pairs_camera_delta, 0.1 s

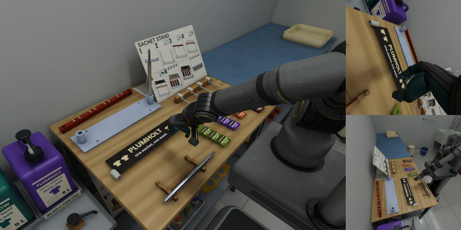R 27 62 740, 18 56 81, -85 -32 41, 34, tips 13 16 105, 18 62 106, 4 63 105. Base. Camera 628, 4 -78 -63

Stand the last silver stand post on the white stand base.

position x=+15 y=+44 z=-30 rotation rx=-11.4 ry=+3.7 rz=+5.0 grip=+1 thumb thumb_x=+0 thumb_y=+0 thumb_z=+0 | base forward=+0 left=+0 turn_left=+0.0
